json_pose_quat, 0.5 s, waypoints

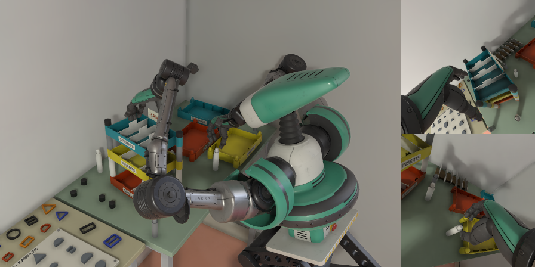R 423 -66 127, 9 -2 -100, 96 -26 9, 35, tips 15 23 125, 23 73 125, 6 72 125, -10 40 66, -22 39 60. L 459 236 335, 0 0 -100, -100 0 0, 96, tips 15 12 123, 21 -106 124, 4 -106 125, -13 -107 122, -28 -104 102. Base. Camera -305 1003 978, 51 -67 -53, -78 -62 3
{"right": {"position": [0.423, -0.066, 0.127], "rotation": [0.036, 0.794, 0.607, 0.026], "gripper": 0.035, "thumb": [0.015, 0.023, 0.125], "index": [0.023, 0.073, 0.125], "middle": [0.006, 0.072, 0.125], "ring": [-0.010, 0.040, 0.066], "little": [-0.022, 0.039, 0.060]}, "left": {"position": [0.459, 0.236, 0.335], "rotation": [0.000, 0.707, -0.707, 0.000], "gripper": 0.096, "thumb": [0.015, 0.012, 0.123], "index": [0.021, -0.106, 0.124], "middle": [0.004, -0.106, 0.125], "ring": [-0.013, -0.107, 0.122], "little": [-0.028, -0.104, 0.102]}, "base": [0.000, 0.000, 0.000]}

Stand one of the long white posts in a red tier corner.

{"right": {"position": [0.423, -0.066, 0.100], "rotation": [0.035, 0.792, 0.608, 0.027], "gripper": 0.017, "thumb": [0.015, 0.032, 0.125], "index": [0.023, 0.065, 0.125], "middle": [0.006, 0.062, 0.125], "ring": [-0.010, 0.041, 0.066], "little": [-0.021, 0.039, 0.060]}, "left": {"position": [0.460, 0.236, 0.335]}}
